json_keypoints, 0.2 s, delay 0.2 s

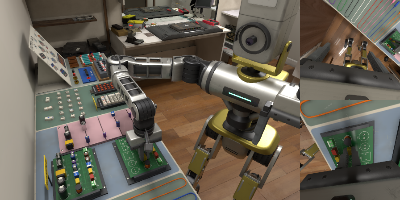R 368 -193 38, 0 0 -100, 91 -41 0, 11. L 361 180 327, 0 0 -100, 0 -100 0, 110. Base. Camera 742 162 639, -62 -54 -57, -66 75 0
{"right": {"points": [367.9, -192.7, 157.9, 353.9, -186.9, 37.9, 381.9, -199.5, 37.9]}, "left": {"points": [360.9, 180.3, 446.7, 360.9, 115.0, 326.9, 360.8, 245.0, 326.5]}, "base": [0.0, 0.0, 0.000]}

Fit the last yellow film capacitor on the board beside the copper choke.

{"right": {"points": [368.0, -192.7, 149.6, 358.9, -189.1, 29.6, 377.1, -197.3, 29.6]}, "left": {"points": [360.8, 180.4, 446.9, 360.8, 115.1, 327.1, 360.7, 245.1, 326.7]}, "base": [-0.2, 0.0, 0.000]}
